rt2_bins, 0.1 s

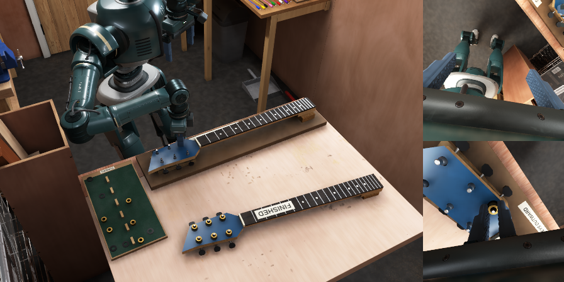R 409 -232 1032, 0 1 -100, -55 84 1, 14. L 284 -51 1245, 0 0 -100, 0 -100 0, 110. Base. Camera 1033 -986 2036, -38 58 -72, 83 56 0

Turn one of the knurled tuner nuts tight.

0 128 128 128 127 129 83 234 128 128 128 128 128 128 0 128 128 128
